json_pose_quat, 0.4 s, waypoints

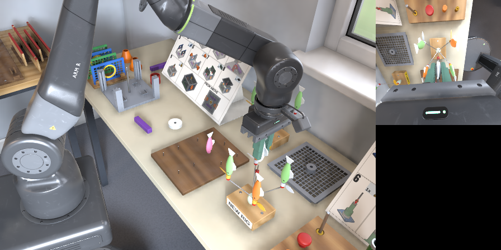R 538 -149 993, 0 0 -100, -96 -26 0, 13. Base. Camera 168 -626 1548, 28 72 -64, 93 -36 1
{"arm": {"position": [0.538, -0.149, 0.993], "rotation": [0.001, -0.795, 0.606, 0.001], "gripper": 0.013}, "base": [0.000, 0.000, 0.000]}

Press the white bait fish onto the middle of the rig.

{"arm": {"position": [0.539, -0.150, 0.984], "gripper": 0.000}}
